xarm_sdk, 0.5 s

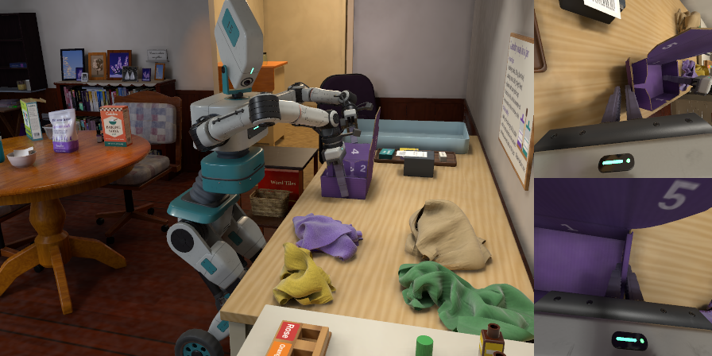R 495 -102 22, 24 1 -97, 4 -100 0, 9. L 476 227 74, 26 -64 -72, 4 -74 67, 11. Base. Camera 793 -1705 609, -32 89 -31, 94 33 -3
right.set_servo_cartesian([495.0, -101.8, 22.3, -179.9, -13.8, 2.5])
right.set_gripper_position(58)
left.set_servo_cartesian([475.8, 227.0, 74.5, 137.3, -9.8, 12.1])
left.set_gripper_position(76)
base.move(0.0, 0.0, 0.0)

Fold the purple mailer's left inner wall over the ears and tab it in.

right.set_servo_cartesian([495.1, -100.9, 22.4, -179.6, -13.9, 2.5])
right.set_gripper_position(40)
left.set_servo_cartesian([477.9, 188.2, 83.8, 134.0, -9.3, 12.8])
left.set_gripper_position(335)
